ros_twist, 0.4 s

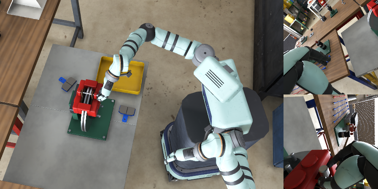R 644 -94 304, 48 -16 -86, 32 95 0, 13, tips 12 21 104, 12 58 105, 5 37 62. L 377 291 490, 0 0 -100, -100 0 0, 81, tips 13 10 103, 18 -89 104, 3 -90 105. Base. Camera 641 544 1628, -13 -42 -90, -99 15 7

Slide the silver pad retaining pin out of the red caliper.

right_twist: {linear: {x: 0.000, y: 0.000, z: -0.002}, angular: {x: 0.00, y: 0.00, z: 0.00}}
right_gripper: {position: 0.006}
right_thumb: {thumb_x: 0.001, thumb_y: 0.010, thumb_z: 0.000}
right_index: {index_x: 0.001, index_y: -0.011, index_z: 0.000}
right_middle: {middle_x: 0.000, middle_y: 0.000, middle_z: 0.000}
left_twist: {linear: {x: 0.000, y: 0.000, z: 0.000}, angular: {x: 0.00, y: 0.00, z: 0.00}}
left_gripper: {position: 0.081}
left_thumb: {thumb_x: 0.000, thumb_y: 0.000, thumb_z: 0.000}
left_index: {index_x: 0.000, index_y: 0.000, index_z: 0.000}
left_middle: {middle_x: 0.000, middle_y: 0.000, middle_z: 0.000}
cmd_vel: {linear: {x: 0.000, y: 0.000}, angular: {z: 0.000}}
